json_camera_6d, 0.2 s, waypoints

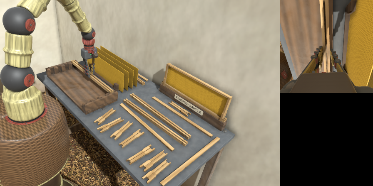R -331 -133 1542, -8 81 58, 74 -34 58, 24. Base. Camera 895, 8 -81 -58
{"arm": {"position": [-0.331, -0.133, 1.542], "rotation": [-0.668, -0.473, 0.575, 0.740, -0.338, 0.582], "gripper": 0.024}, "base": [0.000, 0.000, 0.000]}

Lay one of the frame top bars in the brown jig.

{"arm": {"position": [-0.332, -0.119, 1.552], "rotation": [-0.666, -0.472, 0.577, 0.742, -0.338, 0.579], "gripper": 0.013}, "base": [0.000, 0.000, 0.000]}
